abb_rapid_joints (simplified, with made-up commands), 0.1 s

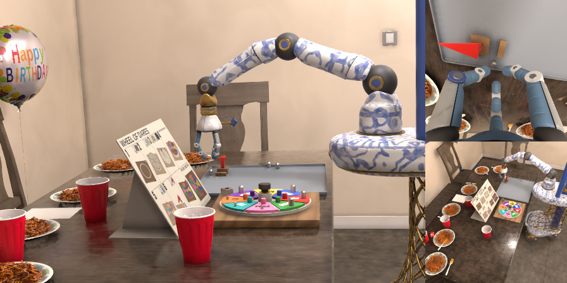R joints 18 62 12 59 -12 60 -77, 656 -124 842, 0 1 -100, 33 94 1, 26, tips 0 -21 146, 18 10 146, -19 11 146. Torso joints 538. Base. Camera 257 2314 1292, 16 -97 -16, -99 -15 -5
MoveAbsJ [17.9,61.9,12.1,59.3,-11.6,60.2,-76.8], v10, fine, tool0;
g_MoveTo 26.5;
Set_thumb [0.0,-21.0,146.4];
Set_index [18.4,10.5,146.3];
Set_middle [-18.6,10.9,146.5];
Set_torso [537.6];
Set_base [0.0,0.0,0.0];

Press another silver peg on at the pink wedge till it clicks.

MoveAbsJ [17.7,64.3,11.7,58.6,-12.1,58.2,-76.8], v150, fine, tool0;
g_MoveTo 26.4;
Set_thumb [0.0,-21.1,146.4];
Set_index [18.5,10.4,146.3];
Set_middle [-18.6,11.0,146.4];
Set_base [0.0,-0.1,0.0];
